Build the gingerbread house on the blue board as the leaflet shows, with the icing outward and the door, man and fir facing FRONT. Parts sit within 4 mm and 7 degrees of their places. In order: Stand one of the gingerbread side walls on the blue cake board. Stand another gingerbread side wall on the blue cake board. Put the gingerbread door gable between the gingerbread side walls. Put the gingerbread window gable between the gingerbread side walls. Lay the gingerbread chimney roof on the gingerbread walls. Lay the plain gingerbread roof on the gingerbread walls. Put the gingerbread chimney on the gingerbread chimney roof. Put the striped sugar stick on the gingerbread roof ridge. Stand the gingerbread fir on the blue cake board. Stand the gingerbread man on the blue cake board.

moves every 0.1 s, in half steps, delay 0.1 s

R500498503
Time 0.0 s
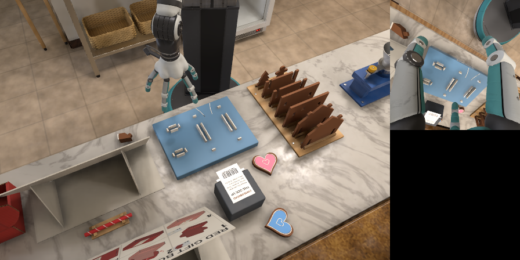C556 R480691421500600500600500498158t500410647i585472647m553573647r447573647l415472647e500556491

Ri502499499l498499499
Ri510497495l490497495
R499498502i519494490l481494490
Ri518494489l482494489
Ri517495487l483495487
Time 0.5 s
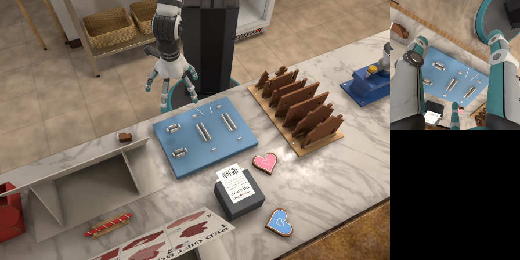C556 R480691421500600500600500498158t500410647i600467640m553573647r447573647l400467640e500556491

Ri509497492l491497492
Ri509497492l491497492
hold
Ri503499497l497499497
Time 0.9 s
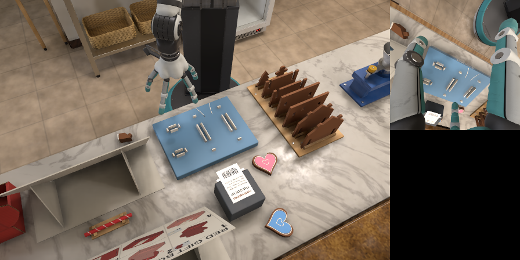C556 R480691421500600500600500498158t500410647i612464630m553573647r447573647l388464630e500556491

R505500504t500504500i501500499m498497500r502497500l499500499
R511500506500504500500t500507500m496494500r504494500
R522500508500508500500t500510500m494492500r506492500
R534500510500510500500t500510500m494492500r506492500
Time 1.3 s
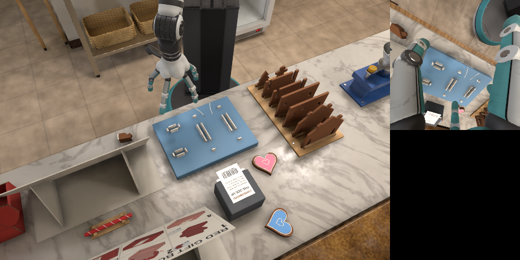C556 R482691422500600500600500495149t500418647i613464629m548566647r452566647l387464629e501555491

R544502513500510500500t500508500m494492500r506492500
R547502513498512499500t500506500m494492500r506492500
R548502514498514499500t500505500m494491500r506491500
R547504515500514500500t500506500m494491500r506491500
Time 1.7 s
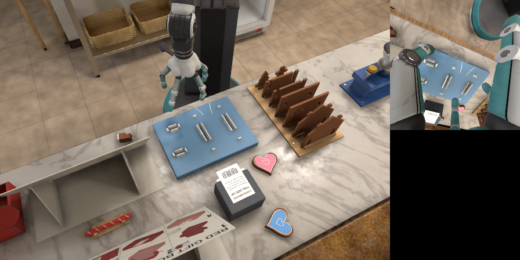C556 R492692424500600500599500486125t500428647i613464629m541556647r459556647l387464629e506553492

R548504514500512500500t500507500m494491500r506491500
R547502513500512500500t500508500m493491500r507491500
R545502514500514500500t500508500m493491500r507491500
R545504514500514500500t500508500m493491500r507491500
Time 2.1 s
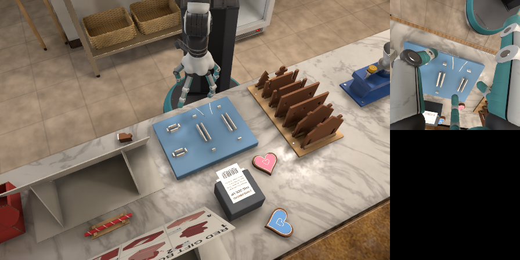C556 R502693427499600500597500477104t500436647i613464629m534546647r466546647l387464629e509552492

R547504515501514498500t500508500m493491500r507491500
R548502514500514497500t500508500m493491500r507491500
R547502513498514499500t500508500m493491500r507491500
R545504514500516500500t500509500m493490500r507490500
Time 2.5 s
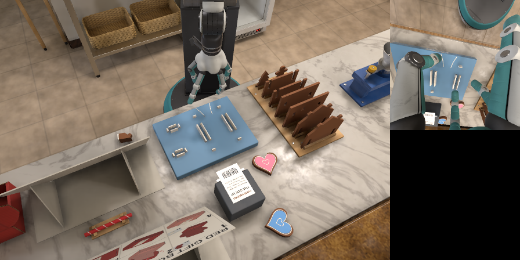C556 R513694430500600500594500466079t500446647i613464629m526536647r474536647l387464629e514551493

R545504514500518500500t500510500m493490500r507490500
R545502514500518500500t500511499m493490499r507490499
R547502513498518499500t500511499m493491499r507491499
R547504513498518499500t500511500m494491500r507491500
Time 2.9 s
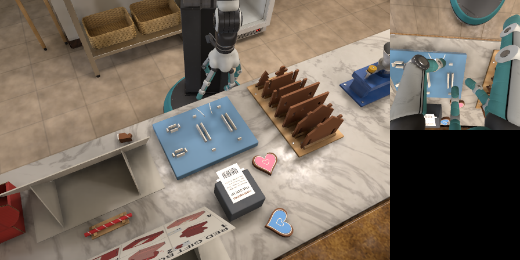C556 R523695432499600500589500454051t500459647i613464629m517524647r483524647l387464629e520551494

R547504515501518498500t500511500m497496500r503496500
R547502515501518498500t500511500m497496500r503496500
R545502514500518500500t500511500
R545502514498518499500t500503498m497496498r502496498
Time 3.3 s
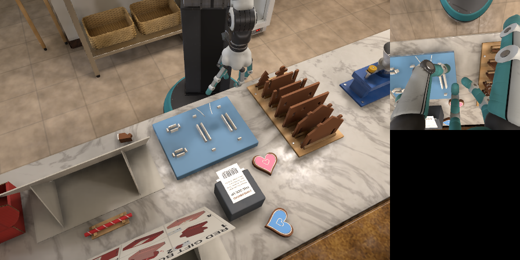C556 R534696435500600500581500442031t500473647i613464629m513518647r488518647l387464629e525550494

R545504514498518499500t500512493i496501503m492489493r508489493l504501503
R545504514501518498500t500502500i500499500m501500500r499500500l500499500
R545504514501518498500t500499503i501499499m502503502r498503502l499499499
R547502513498516499500t500497503
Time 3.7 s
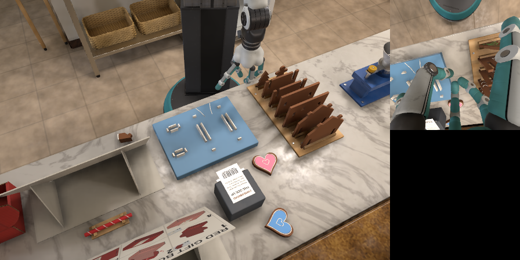C556 R545697438500600500572500431018t500481644i612463630m509512644r491512644l388463630e531551495

R545502514498514499500t500504498i499501501m498497498r502497498l501501501
R545502514500514500500t500514492i496502503m492489493r508489493l504502503
R545502514500516500500t500499500i501500499m500501500r500501500l499500499
R545502514501514498500t500502500i499500501m499499500r501499500l501500501
